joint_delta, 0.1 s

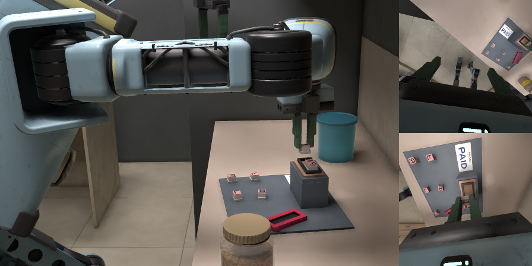R joints 124 36 -95 91 -89 86 -22, 566 -189 135, 0 0 -100, 97 -23 0, 17. L joints 149 29 -93 97 -66 97 -111, 487 111 334, 0 0 -100, 0 -100 0, 110. Torso joints 321. Base. Camera -14 -1075 509, 34 89 -32, 93 -37 -4

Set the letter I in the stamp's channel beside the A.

R497491494475499491529483 B500500500
